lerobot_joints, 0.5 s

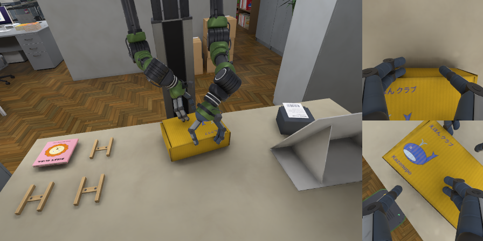R joints -14 9 91 42 -105 43, 527 1 101, 34 35 -87, 85 -51 12, 84, tips 0 -51 146, 12 51 147, -12 49 147. L joints -9 26 62 47 -62 89, 698 41 80, 33 -11 -94, 14 -98 16, 66, tips 0 42 141, 12 -41 143, -12 -41 142. Torso joints 685. Base. Camera 1224 -75 595, -79 4 -61, 12 99 -8
{"right_j1.pos": -14.1, "right_j2.pos": 9.4, "right_j3.pos": 90.7, "right_j4.pos": 42.3, "right_j5.pos": -105.2, "right_j6.pos": 43.0, "right_grip.pos": 67, "right_thumb_x.pos": 0.0, "right_thumb_y.pos": -51.5, "right_thumb_z.pos": 145.9, "right_index_x.pos": 11.5, "right_index_y.pos": 50.7, "right_index_z.pos": 146.8, "right_middle_x.pos": -11.5, "right_middle_y.pos": 48.9, "right_middle_z.pos": 147.0, "left_j1.pos": -9.2, "left_j2.pos": 26.0, "left_j3.pos": 62.4, "left_j4.pos": 47.1, "left_j5.pos": -62.1, "left_j6.pos": 88.7, "left_grip.pos": 52, "left_thumb_x.pos": 0.0, "left_thumb_y.pos": 41.8, "left_thumb_z.pos": 141.0, "left_index_x.pos": 11.5, "left_index_y.pos": -41.3, "left_index_z.pos": 142.6, "left_middle_x.pos": -11.5, "left_middle_y.pos": -41.3, "left_middle_z.pos": 142.3, "t1.pos": 685.3, "forward.pos": 0.0, "left.pos": 0.0, "turn_left.pos": 0.0}

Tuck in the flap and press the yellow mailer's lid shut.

{"right_j1.pos": -13.6, "right_j2.pos": 8.9, "right_j3.pos": 88.9, "right_j4.pos": 43.4, "right_j5.pos": -104.8, "right_j6.pos": 42.2, "right_grip.pos": 65, "right_thumb_x.pos": 0.0, "right_thumb_y.pos": -51.8, "right_thumb_z.pos": 145.9, "right_index_x.pos": 11.5, "right_index_y.pos": 51.3, "right_index_z.pos": 146.8, "right_middle_x.pos": -11.5, "right_middle_y.pos": 44.8, "right_middle_z.pos": 146.9, "left_j1.pos": -9.2, "left_j2.pos": 26.0, "left_j3.pos": 62.3, "left_j4.pos": 47.2, "left_j5.pos": -62.1, "left_j6.pos": 88.7, "left_grip.pos": 52, "left_thumb_x.pos": 0.0, "left_thumb_y.pos": 41.7, "left_thumb_z.pos": 141.1, "left_index_x.pos": 11.5, "left_index_y.pos": -41.4, "left_index_z.pos": 142.6, "left_middle_x.pos": -11.5, "left_middle_y.pos": -41.3, "left_middle_z.pos": 143.3, "t1.pos": 685.2, "forward.pos": 0.0, "left.pos": 0.1, "turn_left.pos": 0.0}
